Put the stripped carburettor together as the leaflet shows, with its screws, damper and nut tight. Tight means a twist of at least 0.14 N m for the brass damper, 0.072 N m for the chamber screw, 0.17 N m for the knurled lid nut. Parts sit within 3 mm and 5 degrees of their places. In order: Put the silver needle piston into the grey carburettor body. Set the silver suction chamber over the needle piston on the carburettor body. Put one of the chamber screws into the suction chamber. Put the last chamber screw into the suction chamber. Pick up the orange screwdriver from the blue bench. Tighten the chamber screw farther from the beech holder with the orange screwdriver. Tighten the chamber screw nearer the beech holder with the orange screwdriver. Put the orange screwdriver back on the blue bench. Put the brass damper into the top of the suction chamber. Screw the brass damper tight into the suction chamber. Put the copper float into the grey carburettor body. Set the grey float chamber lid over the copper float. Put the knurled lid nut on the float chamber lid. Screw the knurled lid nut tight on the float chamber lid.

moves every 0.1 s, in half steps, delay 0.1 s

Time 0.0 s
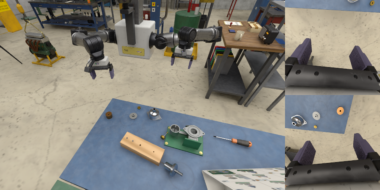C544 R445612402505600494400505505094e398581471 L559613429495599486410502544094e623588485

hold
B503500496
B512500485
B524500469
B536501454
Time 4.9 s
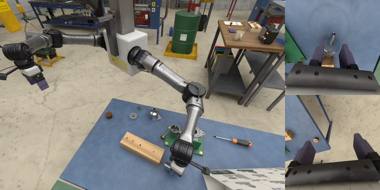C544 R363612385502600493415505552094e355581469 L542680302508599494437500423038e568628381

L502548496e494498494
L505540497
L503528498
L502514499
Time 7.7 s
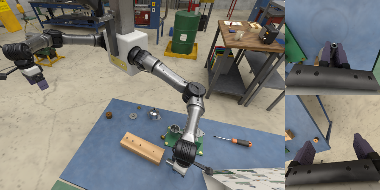C544 R363612386502600493415505552094e355581469 L543675301508599493437500422013e568627380

L500422500
L500428500
L499446498
L500470500
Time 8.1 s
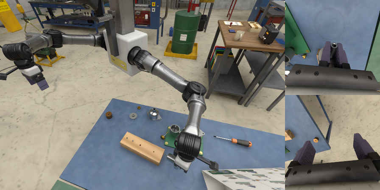C544 R363612386502600492415505552094e355581469 L543660301508599493437500422013e568625380

L500490500
hold
hold
B499499501
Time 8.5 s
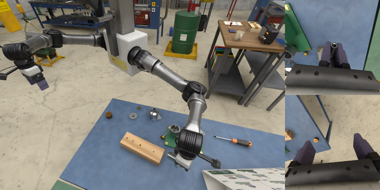C544 R363612386502600493415505552094e355581469 L543657301508599494437500422013e568624379

B493496507
B483491519
B471484533
B459479545
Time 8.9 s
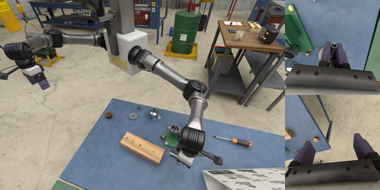C544 R366611386502600492413505550094e357581470 L548656305508599494439500421013e571624385

B450476553
B444476559
B442478561
B442480560
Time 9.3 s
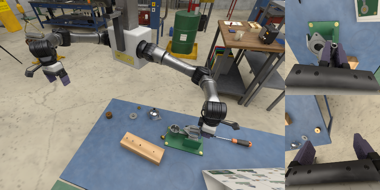C544 R391612393503600493407505536094e369581474 L584657341509599495452500412013e594624423

B446484555
B454489547
B465494536
B477497523
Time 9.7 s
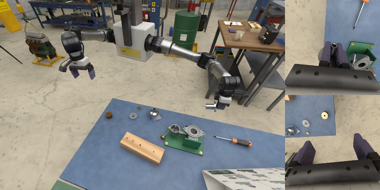C544 R421612405504600494402505521094e385581480 L619657385510599497467500406013e616625466

B491498510
hold
hold
hold
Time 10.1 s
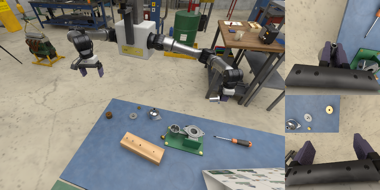C544 R428612407504600494401505516094e390581482 L627657396510599497471500404013e620624478

hold
hold
hold
hold
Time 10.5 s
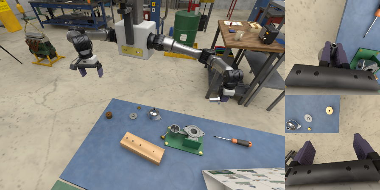C544 R428612407504600494401505516094e390581481 L627657395510599497471500404013e620624477

hold
hold
hold
L488496495495514507500
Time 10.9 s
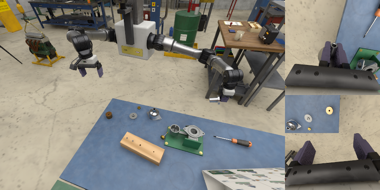C544 R428612407504600494401505516094e390581482 L627657395510599497471500404013e620624477

L475494493491528512500
L463494491485540518500
L456492488480548521500
L454490487477550520500
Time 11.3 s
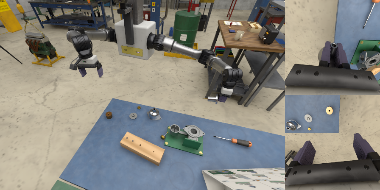C544 R428612407504600494401505516094e390581482 L622656394501599490454491411013e621627479

L454488487476550518500
L454490487472550516500
L454490487469550515500
L454488487466548513500
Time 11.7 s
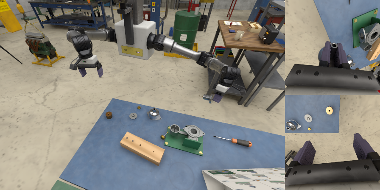C544 R428612407504600494401505516094e390581482 L612654391482595475428470438013e620633481

L454486487463548512500
L454488487462546510500
L455488489461544508500
L455488489457542506500
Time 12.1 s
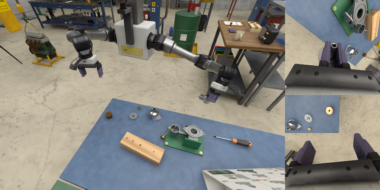C544 R428612407504600494401505516094e390581482 L602651388463584460416452476013e619640484

L456486488456540504500
L455486489455538502500
L455486489453534502500
L455486489449532499500
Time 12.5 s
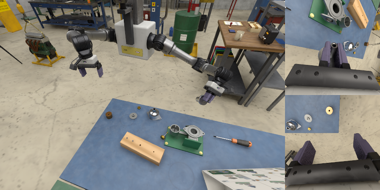C544 R428612407504600494401505516094e390581482 L593649386448568449416449518013e616649485

L456486488449530499500
L456486488448528497500
L457484490445526497500
L456486491444522495500
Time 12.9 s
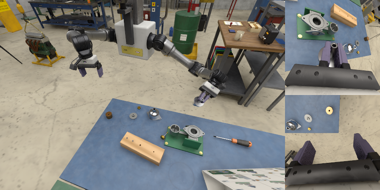C544 R428612407504600494401505516094e390581482 L583646383436548440423464554013e610658485

L458486492445520497500
L466488492452514497500
L473490493464510497500
L485494497480506497500
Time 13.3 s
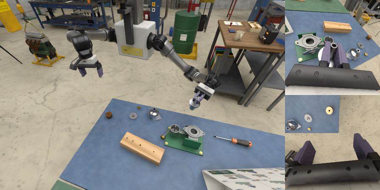C544 R428612407504600494401505516094e390581482 L575643382428526435432492573013e602668484

L496496500493502499500
hold
L502500499
L501498495
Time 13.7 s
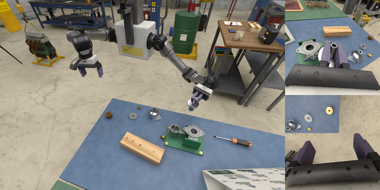C544 R428612407504600494401505516094e390581482 L572642381427520435433500575013e600671483

L499488478
L498478455
L497476430
L496478412499500498500
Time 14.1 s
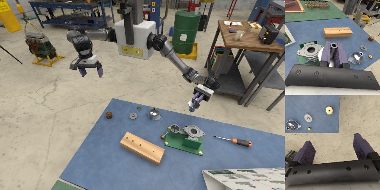C544 R428612407504600494401505516094e390581482 L572640377427520435434499575013e600668479

L494494404
L493508407
L494518425
L496520445
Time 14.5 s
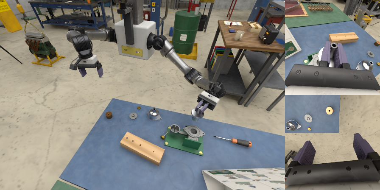C544 R428612407504600494401505516094e390581482 L571638357426521435434500575013e597659463

L499516470
hold
L500502500
hold
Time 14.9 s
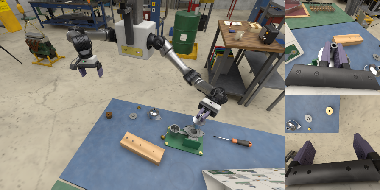C544 R428612407504600494401505516094e390581482 L571641350427521435434500575013e594657457

L499502498
L499512498
L500524500
L501534502
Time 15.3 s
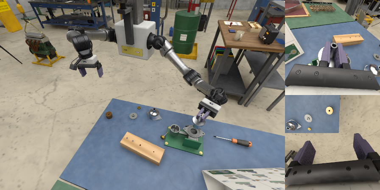C544 R428612407504600494401505516094e390581482 L571642350427521435434500575013e593657457

L500538500
L500538500
L500534500
L500522500
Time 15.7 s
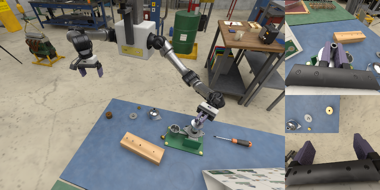C544 R428612407504600494401505516094e390581482 L571650350427521435434500575013e592661458

hold
hold
hold
L500502500
L500506500
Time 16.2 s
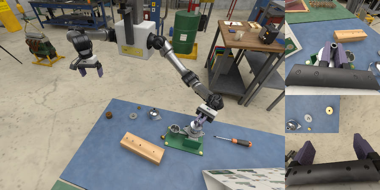C544 R428612407504600494401505516094e390581482 L571653350427521435434500575013e591662459

L500510500
L500510500
L500510500
L500510500
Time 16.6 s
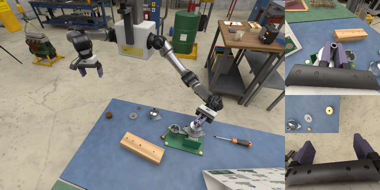C544 R428612407504600494401505516094e390581482 L571655350427521435434500575013e591662459

L500510500
L500510500
L500510500
L502510499
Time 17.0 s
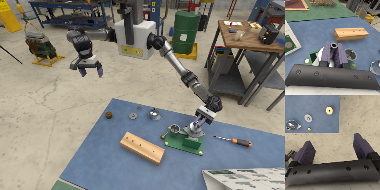C544 R428612407504600494401505516094e390581482 L571657350427521435434500575013e590663459

L502510499
L500510500
L500510500
L500512500
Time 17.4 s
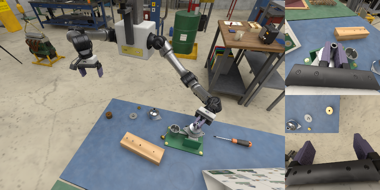C544 R428612407504600494401505516094e390581482 L571660350427521435434500575013e590664459

L499512498
L499510498
L500510500
L500510500
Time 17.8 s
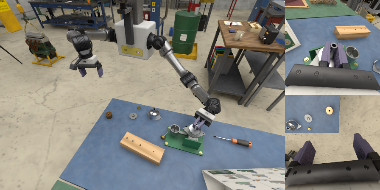C544 R428612407504600494401505516094e390581482 L571662350427521435434500575013e589664459

L500510500
L500510500
L500508500
hold
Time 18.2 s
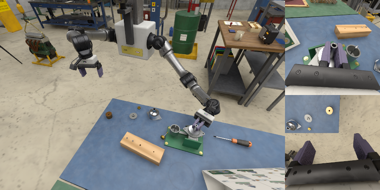C544 R428612407504600494401505516094e390581482 L571664350427521435434500575013e588665459

hold
L500502500500500500515
hold
hold
hold
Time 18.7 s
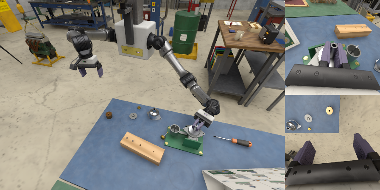C544 R428612407504600494401505516094e390581482 L571665350427520435434500575018e588665459

L500500500499500498500
hold
hold
hold
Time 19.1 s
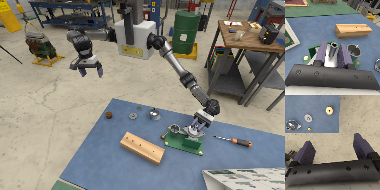C544 R428612407504600494401505516094e390581482 L571665350427521435434501575028e588666460

L513478511e508498507
L523458524502500499520e524494518
L510454542511496496500e543492540
L483466556522492490500e556488553
L450486565532490484500e558480557
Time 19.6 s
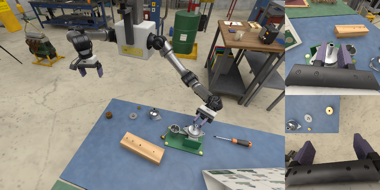C544 R428612407504600494401505516094e390581482 L573658355428524435433499574031e593665464

L427504569538486483500
L418510570537484481500
L418512570537482481500e539458517
L420512569536480479500e527458499
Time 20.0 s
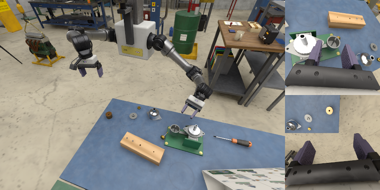C544 R428612407504600494401505516094e390581482 L559658369439549437425490565048e605658474

L420510569536478479500e514458480
L420508569536476477500e504462466
L421508568534474478500e488470451
L422510570533474477500e469486442
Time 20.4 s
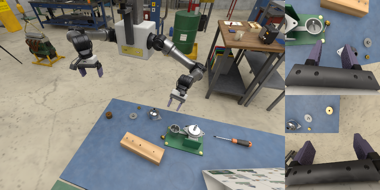C544 R428612407504600494401505516094e390581482 L542660384459573445414488549048e609650471

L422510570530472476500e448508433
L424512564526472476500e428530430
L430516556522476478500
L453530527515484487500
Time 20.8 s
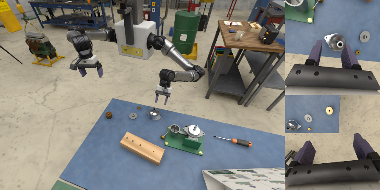C544 R428612407504600494401505516094e390581481 L526662398483588456404495528048e599651458

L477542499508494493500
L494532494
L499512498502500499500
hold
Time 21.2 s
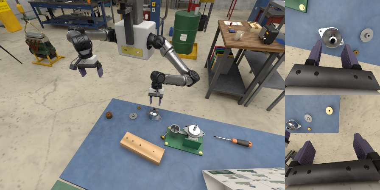C544 R428612407504600494401505516094e390581482 L519669401492592461402500521048e591656454

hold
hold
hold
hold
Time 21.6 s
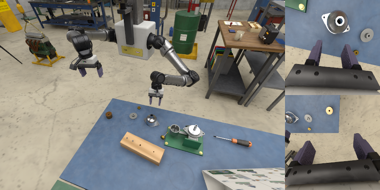C544 R428612407504600494401505516094e390581482 L519669401492592462402500521048e591657453

L487490477498496501500
L473480453496490500500e463494463
L463476431494486501500e452484452
L462480425492486502500
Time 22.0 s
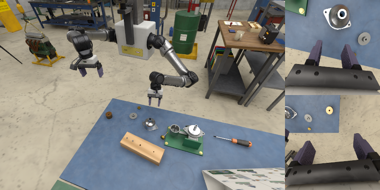C544 R428612407504600494401505516094e390581482 L517667397493592460402500518048e587656450

L473506440494490501500
L485530462
L497528483
hold
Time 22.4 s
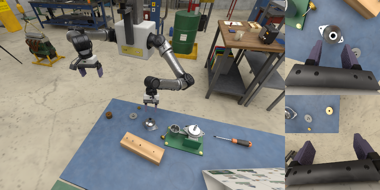C544 R428612407504600494401505516094e390581482 L511668384495590457401500511048e578656444

hold
L500500500
L499504498
L496516484
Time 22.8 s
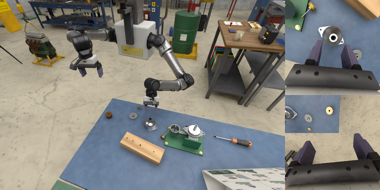C544 R428612407504600494401505516094e390581482 L511669383495590456401500511048e578657444

L494530469
L494542465
L495546471
L497540479
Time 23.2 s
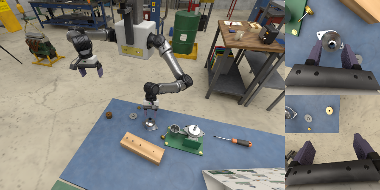C544 R428612407504600494401505516094e390581482 L510675378495590457401500511048e575658443

L499528487
L501514493
hold
hold
